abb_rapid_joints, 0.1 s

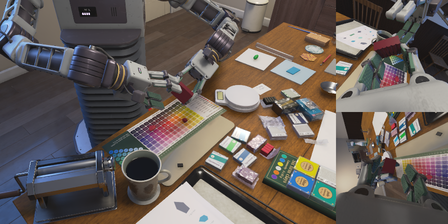R joints 75 -3 -62 56 -71 77 44, 574 253 228, -33 75 -57, -3 -62 -79, 64. L joints -29 51 27 133 90 -39 7, 512 301 181, 74 -60 -32, -35 -74 58, 51. Torso joints 247. Camera 1152 240 676, -74 3 -67, 3 100 1
T_ROB_R: MoveAbsJ [74.7,-2.6,-62.2,56.5,-71.1,76.5,43.7], vmax, fine, tool0;
T_ROB_R: g_MoveTo 63.8;
T_ROB_L: MoveAbsJ [-29.5,51.2,26.7,132.6,89.6,-39.1,6.6], vmax, fine, tool0;
T_ROB_L: g_MoveTo 50.9;
Set_torso [246.9];

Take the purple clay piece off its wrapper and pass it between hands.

T_ROB_R: MoveAbsJ [74.6,-5.5,-62.8,53.3,-71.3,76.0,42.3], vmax, fine, tool0;
T_ROB_L: MoveAbsJ [-29.5,51.1,26.7,132.6,89.6,-39.2,6.5], vmax, fine, tool0;
T_ROB_L: g_MoveTo 48.5;
